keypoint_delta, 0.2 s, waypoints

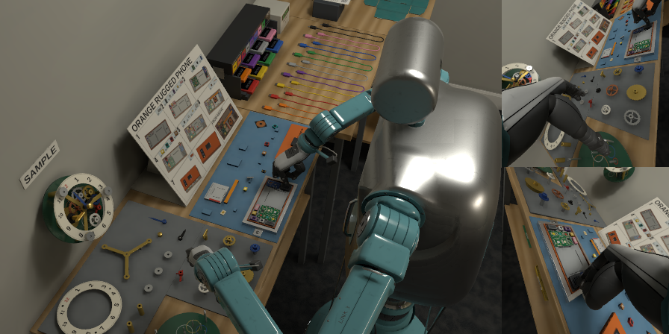R 93 1221 1069, -1 100 0, -98 -1 -18, 0, tips 21 44 80, 18 45 123, 6 43 74. L -111 1103 668, 0 100 0, 50 0 -87, 96, tips 15 12 123, 21 -106 124, 4 -106 125. Base. Camera 1253, -1 73 68, 100 1 0

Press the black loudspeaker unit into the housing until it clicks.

R501515500502499500502499499t500501500i500502501m500500500 L500500501501500500500501500 B500500500
